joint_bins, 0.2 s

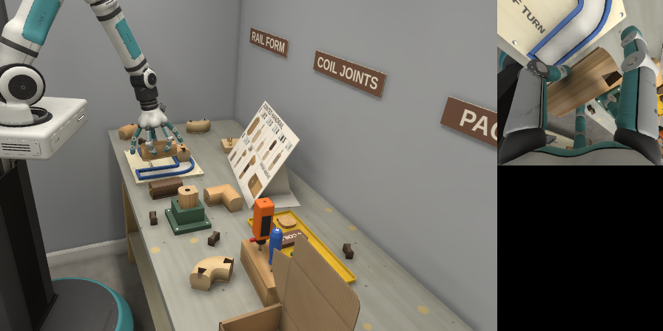R joints -39 21 133 -24 21 128, 394 228 930, 17 -4 -98, 38 -92 11, 55, tips 0 -37 146, 91 -29 145, 20 28 146, -20 28 145, -88 -29 145. Torso joints 744. Base. Camera 639 -1047 1520, 6 89 -45, 100 -3 7

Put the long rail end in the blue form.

110 147 113 128 136 146 64 128 128 128 128 128 128 129 128 129 128 128 128 128 128 128 128 128 128 128
